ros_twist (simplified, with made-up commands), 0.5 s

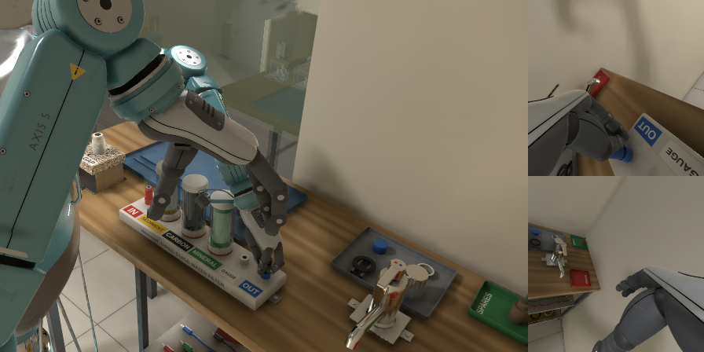R 418 -304 466, 0 0 -100, 100 -1 0, 96, tips 15 -12 123, 21 106 124, 4 106 125. L 518 47 67, 9 -1 -100, -63 77 -6, 0, tips 13 -45 122, 22 -48 125, 3 -53 125. Base. Camera 425 -706 771, 8 84 -53, 99 -3 10

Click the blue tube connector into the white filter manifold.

right_twist: {linear: {x: 0.000, y: 0.000, z: 0.000}, angular: {x: 0.00, y: 0.00, z: 0.00}}
right_gripper: {position: 0.096}
right_thumb: {thumb_x: 0.000, thumb_y: 0.000, thumb_z: 0.000}
right_index: {index_x: 0.000, index_y: 0.000, index_z: 0.000}
right_middle: {middle_x: 0.000, middle_y: 0.000, middle_z: 0.000}
left_twist: {linear: {x: 0.000, y: 0.000, z: 0.002}, angular: {x: 0.00, y: 0.00, z: 0.00}}
left_gripper: {position: 0.000}
left_thumb: {thumb_x: 0.000, thumb_y: 0.000, thumb_z: 0.000}
left_index: {index_x: 0.000, index_y: 0.000, index_z: 0.000}
left_middle: {middle_x: 0.000, middle_y: 0.003, middle_z: -0.002}
cmd_vel: {linear: {x: 0.000, y: 0.000}, angular: {z: 0.000}}
